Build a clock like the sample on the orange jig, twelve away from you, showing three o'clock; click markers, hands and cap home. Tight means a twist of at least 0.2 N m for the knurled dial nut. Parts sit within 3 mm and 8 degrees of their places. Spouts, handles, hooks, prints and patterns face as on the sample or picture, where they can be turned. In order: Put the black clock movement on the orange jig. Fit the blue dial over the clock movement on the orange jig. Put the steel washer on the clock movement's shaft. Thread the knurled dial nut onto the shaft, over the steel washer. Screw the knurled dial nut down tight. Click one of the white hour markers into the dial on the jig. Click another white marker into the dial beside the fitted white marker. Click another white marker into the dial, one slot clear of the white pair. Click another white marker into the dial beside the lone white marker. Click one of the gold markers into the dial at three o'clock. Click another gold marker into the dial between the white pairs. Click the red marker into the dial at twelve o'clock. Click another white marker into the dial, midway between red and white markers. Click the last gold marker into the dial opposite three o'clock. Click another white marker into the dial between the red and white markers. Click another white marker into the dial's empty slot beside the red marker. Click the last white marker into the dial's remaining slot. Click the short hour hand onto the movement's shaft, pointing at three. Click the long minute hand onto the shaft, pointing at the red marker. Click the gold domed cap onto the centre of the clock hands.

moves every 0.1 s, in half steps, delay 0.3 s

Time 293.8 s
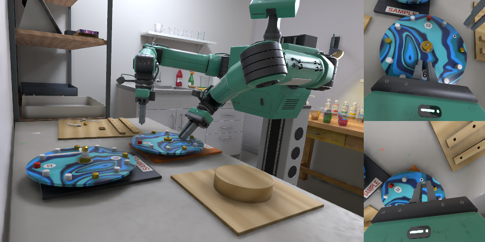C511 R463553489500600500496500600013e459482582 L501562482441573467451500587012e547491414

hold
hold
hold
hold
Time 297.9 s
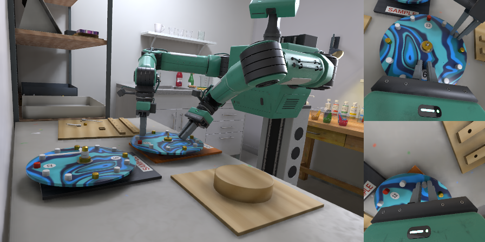C511 R464563487500600500496500600025e459488578 L501562482441573467451500587012e547491414

R502488500 L504500498
R500472502500500500509 L504482498
R492448506 L506450496502500496500
R479432515 L510424488502500496540
R451444532500498498500 L521430463506500488540e554448452
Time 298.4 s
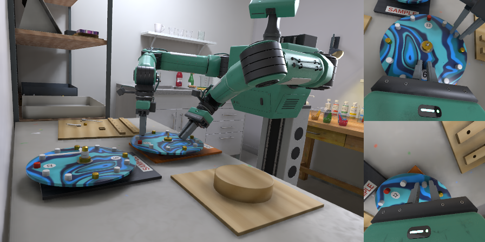C511 R464562487500600500496500600025e459488579 L501562482442574467451500587012e547491414

R426470547500498496500e498490544 L534450437511500480540e587454431
R408488554500496496500e498498546 L543470416517500473522e615470418
R402494556498496498500e500504542 L550482404519500469500e631482415
R404500558500496498500 L552490400519500467500e631494429
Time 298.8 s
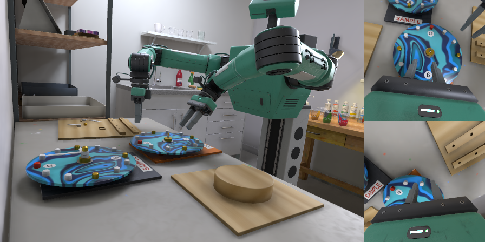C511 R458551491500600500496500600034e459483583 L503550478445577468451501587038e553483409

R404500560500498498500 L552492400517500467500e628496443
R402498560500498498500 L552490400517500467500
R402498560498496496500 L554488404519500467500
R402498558 L551488408517498469500
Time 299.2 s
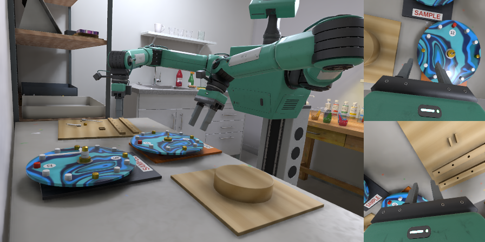C511 R438550502503600499493501600034e459483593 L513546459463590479451500587060e579478392

R404500558500496498500 L547490414515500471500
R404500558500496498500 L537490429513500475500e552500492
R402498560500496498500 L530492445509500480500
R406502556 L521494465506500488500
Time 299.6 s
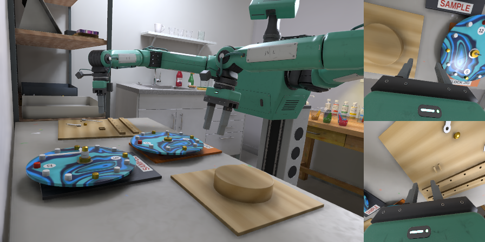C511 R415550516506600499491502600034e459486597 L525544436487599493451500587060e604479384

R412510553500498498500 L515498479504500492500
R431528541 L508498490
R455548526500498500500
R478560513
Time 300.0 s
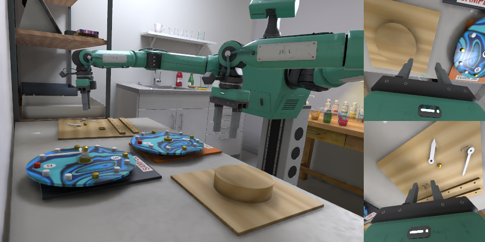C511 R395550528509600499488502599034e459488593 L530542426499600500451499587060e613479383

R492560506
R500546502
R502530502
hold
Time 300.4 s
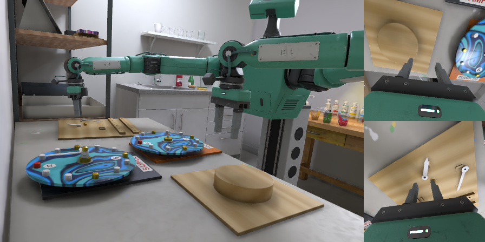C511 R386560533510599499487503599034e459494584 L531542425500600500451500587060e614480383

R504502502
R504498500
hold
hold
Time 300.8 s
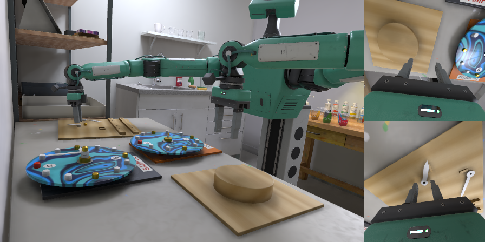C511 R386566533510600499487502599034e459498583 L531542425500600500451500587060e614480383

hold
R504498502
R506498504
hold
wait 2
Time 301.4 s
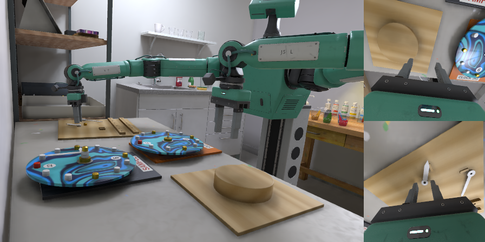C511 R386566533510600499487502599034e459498583 L531542425500600500451500587060e614480383

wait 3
R504506500
R504516500
R504520500
R504516502
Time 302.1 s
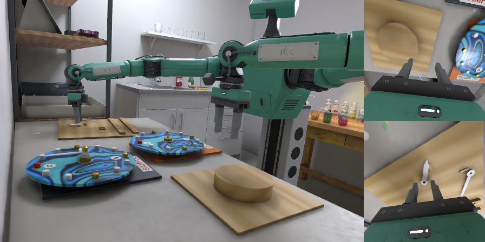C511 R386566533510600499487502599034e459498584 L531542425500600500451500587060e614480383

R504508502
hold
hold
R502498502498500500466
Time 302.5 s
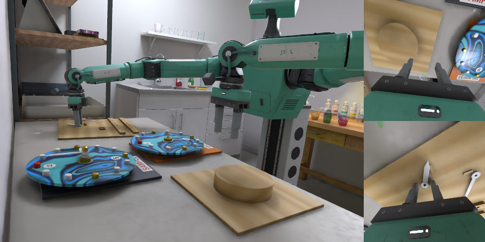C511 R386570532510600499487502599034e459500583 L530542425500600500451500587060e614480383

hold
hold
hold
R504492502
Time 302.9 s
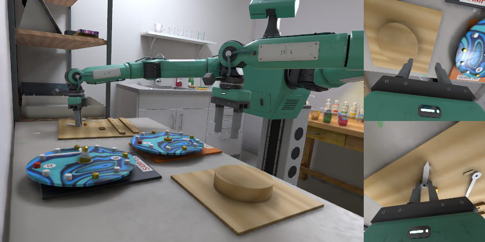C511 R386570533510600498487503599017e459500583 L531542425500600500451500587060e614480383

R504480502
R504456502
R504428502
R514414495500504500500
R531418485502508500500
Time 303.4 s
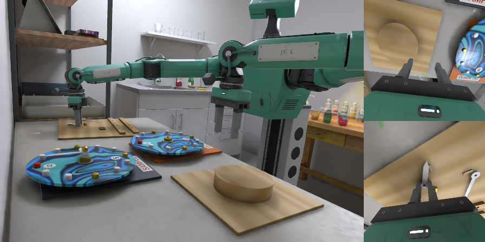C511 R386569533510600498487503599017e459499584 L530542425500600500451500587060e614480383

R557440472502512500500e499458528
R580468459502516502500e499472536
R594488450502522502500e501484532
R600498446502524500500
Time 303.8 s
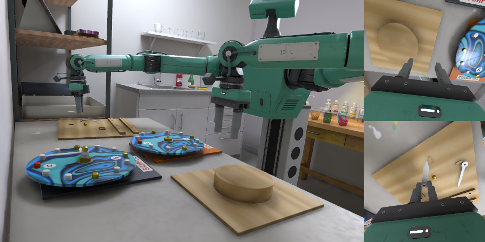C511 R389554531509600498490503599017e459491589 L531542425500600500451500587060e614480383

R600500444502522500500
R600498446502522502500
R600498444500524502500
R600498444500524502500
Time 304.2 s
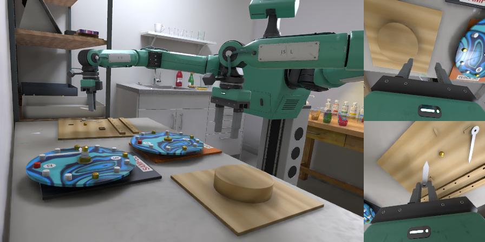C511 R407550521507600499504501600017e459486597 L531542425500600500451500587060e614480383

R600500446502522500500
R600500446502522500500e499492466
R600500446500524502500e501486466
R598498446500524502500
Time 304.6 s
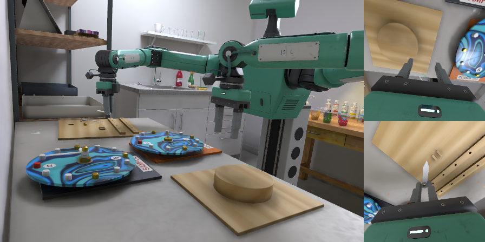C511 R427549510505600499521500598017e459484597 L531542425500600500451500587060e614480383

R598498448502522502500
R598498446502522502500
R598498446500524502500
R598498446500524502500
